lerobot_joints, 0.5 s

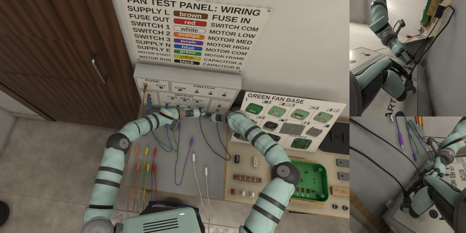R joints 105 54 -110 77 136 -31 -70, 664 -164 54, 50 -15 -85, 0 98 -18, 1, tips 14 29 90, 16 47 92, 5 38 53. L joints 102 26 -116 57 53 29 14, 675 -78 56, 49 -43 -76, -1 87 -50, 1, tips 16 -29 90, 16 -47 92, 6 -38 52. Torso joints 176. Base. Camera 223 -11 1146, 35 5 -93, 14 -99 0
{"right_j1.pos": 105.4, "right_j2.pos": 53.8, "right_j3.pos": -109.9, "right_j4.pos": 77.1, "right_j5.pos": 136.2, "right_j6.pos": -30.7, "right_j7.pos": -70.5, "right_grip.pos": 1, "right_thumb_x.pos": 14.3, "right_thumb_y.pos": 28.9, "right_thumb_z.pos": 90.0, "right_index_x.pos": 15.7, "right_index_y.pos": 47.1, "right_index_z.pos": 91.5, "right_middle_x.pos": 5.3, "right_middle_y.pos": 38.0, "right_middle_z.pos": 52.7, "left_j1.pos": 102.1, "left_j2.pos": 25.5, "left_j3.pos": -115.8, "left_j4.pos": 56.7, "left_j5.pos": 53.4, "left_j6.pos": 29.4, "left_j7.pos": 13.7, "left_grip.pos": 1, "left_thumb_x.pos": 16.2, "left_thumb_y.pos": -29.3, "left_thumb_z.pos": 89.9, "left_index_x.pos": 15.7, "left_index_y.pos": -47.3, "left_index_z.pos": 91.8, "left_middle_x.pos": 5.7, "left_middle_y.pos": -38.0, "left_middle_z.pos": 52.1, "t1.pos": 176.5, "forward.pos": 0.0, "left.pos": 0.0, "turn_left.pos": 0.0}

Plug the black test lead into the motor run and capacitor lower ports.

{"right_j1.pos": 105.5, "right_j2.pos": 53.9, "right_j3.pos": -110.0, "right_j4.pos": 77.6, "right_j5.pos": 135.8, "right_j6.pos": -30.4, "right_j7.pos": -70.1, "right_grip.pos": 0, "right_thumb_x.pos": 16.4, "right_thumb_y.pos": 49.0, "right_thumb_z.pos": 78.0, "right_index_x.pos": 19.6, "right_index_y.pos": 29.1, "right_index_z.pos": 77.6, "right_middle_x.pos": 5.3, "right_middle_y.pos": 38.0, "right_middle_z.pos": 52.1, "left_j1.pos": 102.2, "left_j2.pos": 25.1, "left_j3.pos": -116.3, "left_j4.pos": 55.8, "left_j5.pos": 53.1, "left_j6.pos": 29.8, "left_j7.pos": 14.4, "left_grip.pos": 0, "left_thumb_x.pos": 16.4, "left_thumb_y.pos": -48.3, "left_thumb_z.pos": 78.8, "left_index_x.pos": 19.7, "left_index_y.pos": -28.3, "left_index_z.pos": 77.7, "left_middle_x.pos": 5.7, "left_middle_y.pos": -38.0, "left_middle_z.pos": 52.0, "t1.pos": 176.5, "forward.pos": 0.1, "left.pos": 0.0, "turn_left.pos": 0.0}
